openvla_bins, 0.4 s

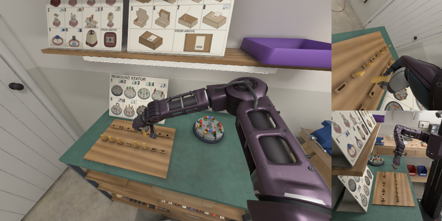R -112 99 551, 10 51 85, -99 -5 15, 6, tips 13 25 104, 13 51 105, 6 37 56, -9 35 50, -18 34 45. Base. Head -7 39. Camera 1418, 0 -77 -63

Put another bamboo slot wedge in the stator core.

201 123 129 126 123 111 0 128 128 128 128 128 128 128 128 128 128 128 128 128 128 128 128 128 128 128 128
